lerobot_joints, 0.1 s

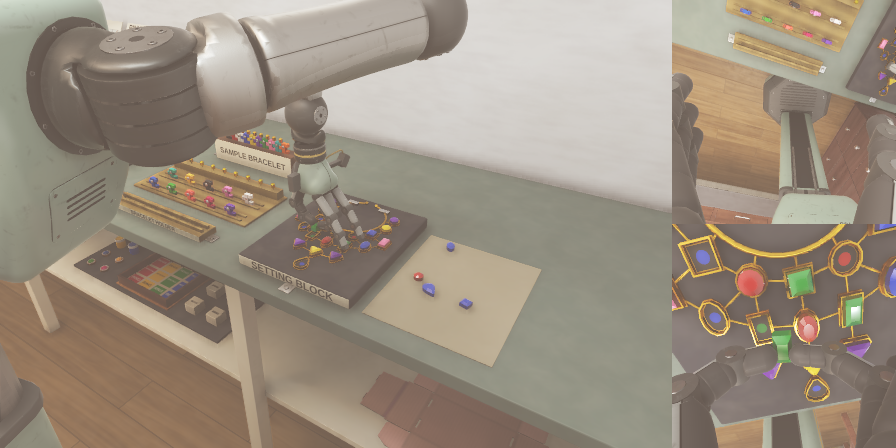R joints 100 40 -118 110 -71 -1 -91, 475 -231 56, -2 -6 -100, -36 -93 7, 8, tips 0 -14 129, 23 90 139, 0 11 130, -23 89 139. L joints 152 5 -140 73 -85 69 -139, 542 142 494, 0 0 -100, 0 -100 0, 126, tips 0 76 145, 23 -74 147, 0 -74 147, -23 -74 147. Torso joints 729. Base. Camera -313 -558 589, 80 29 -53, 33 -94 -1
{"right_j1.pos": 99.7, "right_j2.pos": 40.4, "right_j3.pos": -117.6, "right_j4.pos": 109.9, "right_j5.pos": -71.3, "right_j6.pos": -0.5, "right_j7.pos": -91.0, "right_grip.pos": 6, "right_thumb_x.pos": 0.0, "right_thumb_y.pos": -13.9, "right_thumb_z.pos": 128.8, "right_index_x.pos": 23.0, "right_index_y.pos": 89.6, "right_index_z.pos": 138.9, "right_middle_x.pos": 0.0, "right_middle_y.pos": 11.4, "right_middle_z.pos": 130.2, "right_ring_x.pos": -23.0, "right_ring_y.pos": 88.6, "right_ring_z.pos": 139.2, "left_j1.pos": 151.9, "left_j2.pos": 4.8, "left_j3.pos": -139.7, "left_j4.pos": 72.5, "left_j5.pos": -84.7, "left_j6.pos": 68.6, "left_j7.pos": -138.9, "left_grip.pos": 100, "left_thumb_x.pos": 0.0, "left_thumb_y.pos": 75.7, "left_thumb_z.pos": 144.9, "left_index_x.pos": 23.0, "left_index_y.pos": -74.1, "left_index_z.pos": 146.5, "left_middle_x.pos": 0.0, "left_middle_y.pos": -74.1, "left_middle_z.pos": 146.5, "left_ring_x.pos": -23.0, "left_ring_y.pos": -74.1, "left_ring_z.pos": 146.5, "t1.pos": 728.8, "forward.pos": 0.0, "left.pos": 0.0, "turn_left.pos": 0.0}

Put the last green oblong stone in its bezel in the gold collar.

{"right_j1.pos": 98.5, "right_j2.pos": 37.9, "right_j3.pos": -118.0, "right_j4.pos": 108.0, "right_j5.pos": -69.9, "right_j6.pos": -1.4, "right_j7.pos": -96.6, "right_grip.pos": 0, "right_thumb_x.pos": 0.0, "right_thumb_y.pos": -11.8, "right_thumb_z.pos": 127.8, "right_index_x.pos": 23.0, "right_index_y.pos": 89.3, "right_index_z.pos": 139.1, "right_middle_x.pos": 0.0, "right_middle_y.pos": 8.4, "right_middle_z.pos": 128.1, "right_ring_x.pos": -23.0, "right_ring_y.pos": 89.3, "right_ring_z.pos": 139.2, "left_j1.pos": 151.9, "left_j2.pos": 4.7, "left_j3.pos": -139.7, "left_j4.pos": 72.5, "left_j5.pos": -84.8, "left_j6.pos": 68.7, "left_j7.pos": -138.9, "left_grip.pos": 100, "left_thumb_x.pos": 0.0, "left_thumb_y.pos": 75.7, "left_thumb_z.pos": 144.9, "left_index_x.pos": 23.0, "left_index_y.pos": -74.1, "left_index_z.pos": 146.5, "left_middle_x.pos": 0.0, "left_middle_y.pos": -74.1, "left_middle_z.pos": 146.5, "left_ring_x.pos": -23.0, "left_ring_y.pos": -74.1, "left_ring_z.pos": 146.5, "t1.pos": 728.7, "forward.pos": 0.0, "left.pos": 0.0, "turn_left.pos": 0.0}
